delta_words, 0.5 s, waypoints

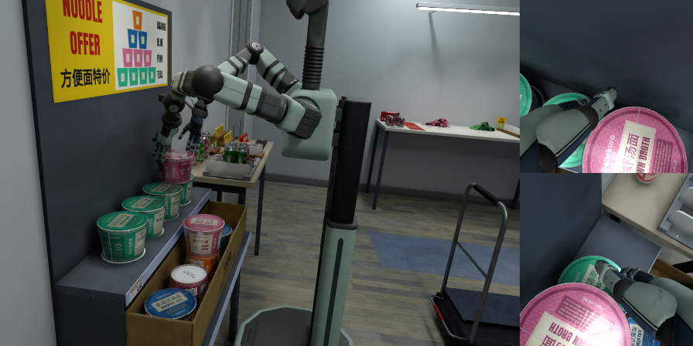R -277 329 1436, -47 62 -63, 15 76 63, 36, tips 58 74 73, 28 118 84, 5 127 88, -19 119 84. L -302 316 1357, 17 52 84, 55 -75 36, 34, tips 58 -74 73, 28 -116 87, 4 -125 91, -19 -120 84. Base. Camera 773, 2 29 96, 100 -7 0

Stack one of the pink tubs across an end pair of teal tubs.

R left 19 up 2 away 8 tipnear 2 ccw 33 tipleft 3 close 1t500500500i500500500m500500499r500501500 L right 27 away 2 tipaway 2 ccw 31 tipleft 2 open 1t500500500i500498497m500497497r500500500 B500500500
